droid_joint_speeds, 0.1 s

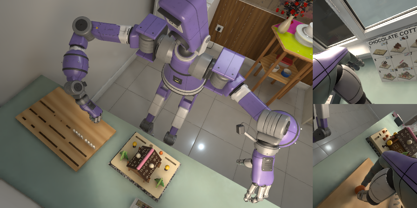R joints 108 76 -113 103 125 -45 -99, 406 -283 41, 20 2 -98, -13 99 0, 2, tips 15 35 125, 16 60 126, 7 44 69, -10 40 61. L joints 100 69 -31 110 62 -114 50, 463 399 396, 0 0 -100, -86 -50 0, 96, tips 15 12 123, 21 -106 124, 4 -106 125, -13 -107 122. Torso joints 436. Base. Camera 802 145 1057, -55 -16 -82, -47 87 14

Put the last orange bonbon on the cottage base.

[0.04, 0.03, 0.02, 0.04, -0.03, -0.05, 0.06, 1.00, 0.000, 0.000, 0.000, 0.000, 0.000, 0.000, 0.000, 0.001, -0.014, 0.000, 0.000, 0.000, 0.00, 0.00, 0.00, 0.00, 0.00, 0.00, 0.00, 0.00, 0.000, 0.000, 0.000, 0.000, 0.000, 0.000, 0.000, 0.000, 0.000, 0.000, 0.000, 0.000, 0.000, 0.000, 0.000, 0.00]
